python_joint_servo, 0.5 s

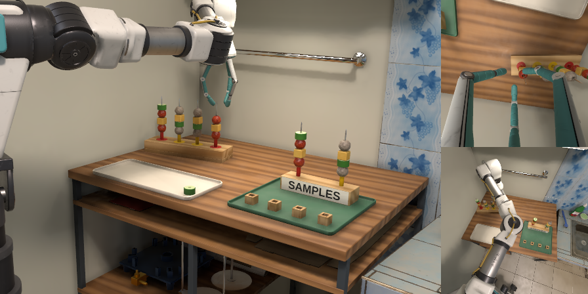R joints 36 85 -16 65 78 -103 -25, 364 -826 199, 0 -1 -100, 100 1 0, 43, tips 0 -28 199, 24 14 200, -24 14 199. Torso joints 329. Base. Camera -1031 156 501, 79 -56 -26, -57 -82 2
arm.servo_j([0.624, 1.482, -0.273, 1.139, 1.358, -1.801, -0.429])
arm.gripper.move(0.043)
arm.move_thumb(0.000, -0.028, 0.199)
arm.move_index(0.024, 0.014, 0.200)
arm.move_middle(-0.024, 0.014, 0.199)
torso.move(0.329)
base.move(0.000, 0.000, 0.000)

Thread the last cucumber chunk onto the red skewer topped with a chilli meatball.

arm.servo_j([0.592, 1.978, -0.873, 1.551, 1.927, -1.292, -0.280])
arm.move_thumb(0.000, -0.027, 0.199)
arm.move_index(0.024, 0.014, 0.199)
arm.move_middle(-0.023, 0.014, 0.199)
